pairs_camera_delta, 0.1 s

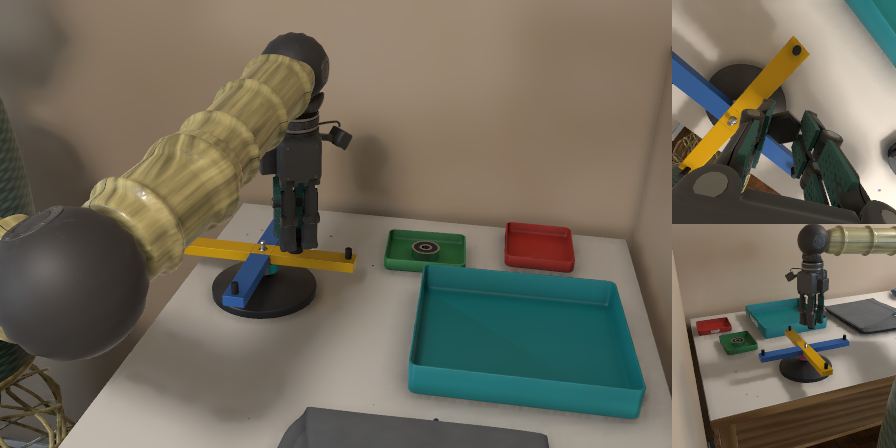R -57 9 1073, -2 89 45, 27 44 -86, 32. Base. Camera 614, 1 -90 -44

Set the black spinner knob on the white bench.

position x=+35 y=+23 z=-33 rotation rx=-0.5 ry=+10.0 rz=+4.6 grip=-10 | base forward=+0 left=+0 turn_left=+0.0
